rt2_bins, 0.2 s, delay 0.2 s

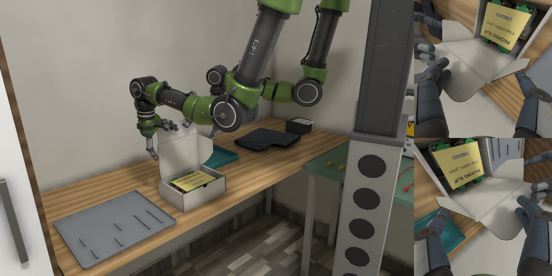R 524 -56 241, 35 52 -78, 36 69 63, 119, tips 0 -69 145, 12 67 147, -12 67 147. L 570 105 241, 3 -62 -78, 5 78 -62, 118, tips 0 69 145, 12 -67 147, -12 -66 147. Base. Camera -161 926 653, 52 -78 -35, -84 -54 -3

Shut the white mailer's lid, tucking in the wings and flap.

0 125 127 132 154 116 123 23 128 129 129 128 128 128 128 128 128 126 130 132 101 132 133 22 128 127 128 128 128 128 128 128 128 128 128 128
